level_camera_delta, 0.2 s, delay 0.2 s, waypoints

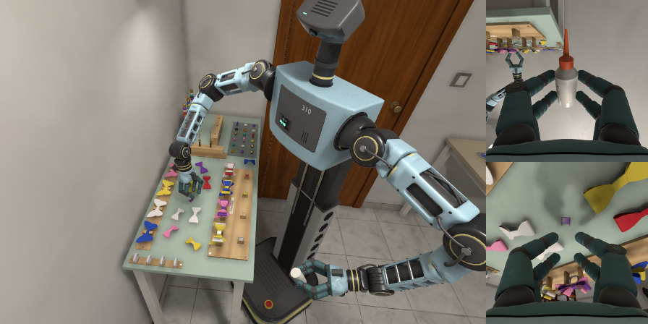R -165 900 821, 20 97 -14, 59 -1 81, 23, tips 18 -20 131, 19 19 131, -19 19 131, -19 -19 131. L 235 795 391, -94 31 15, -16 0 -99, 27, tips 19 21 131, 19 -23 131, -19 -22 131, -19 21 131. Base. Camera 963, 4 65 76, 100 -7 0

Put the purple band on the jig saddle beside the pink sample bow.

R500509501500499501500t500499500i500500500m500500500r500500500 L501500499499501501486t500495499i500507498m500507499r500494499
